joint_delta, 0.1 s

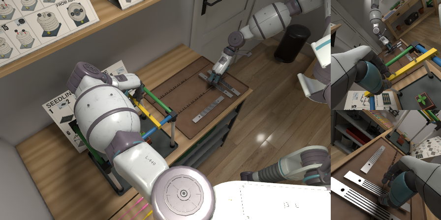R joints 94 113 -121 114 128 -30 -87, 289 -573 57, 7 -1 -100, 67 75 4, 34, tips 22 31 154, 34 85 155, 9 85 155. L joints 106 5 -95 59 138 -79 -90, 697 -209 327, -4 -13 -99, 72 69 -12, 7, tips 22 -43 153, 33 -71 155, 9 -71 154. Torso joints 535. Base. Camera 532 303 1003, 4 -57 -82, -100 -6 -1

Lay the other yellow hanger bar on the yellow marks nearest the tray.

R500500500500500500500499t500500500i500500501m500500500 L496500500501497502499493t502463483i497521491m498515493 B500500500
